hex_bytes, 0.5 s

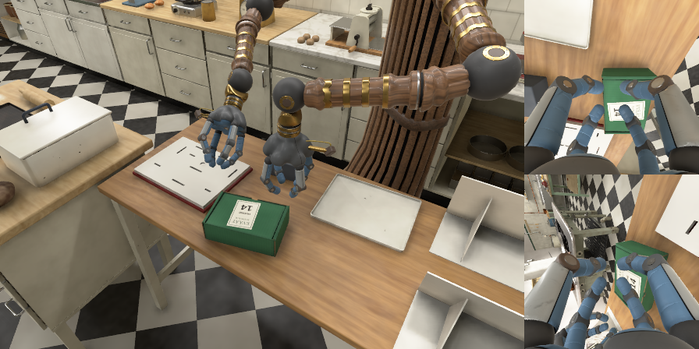R -161 672 866, -26 54 -80, 79 59 15, 32, tips 0 -26 179, 26 0 179, 0 26 179, -26 0 178. L 50 681 756, -1 100 -1, 44 0 -90, 45, tips 0 33 179, 32 0 178, 0 -32 179, -32 0 179. Base. Camera 863, -2 65 76, 100 3 0

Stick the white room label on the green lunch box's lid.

804801804800800800D648008008008008008008008008008008008008F8899745800800800C5C800800800800800800800800800800800800800800800
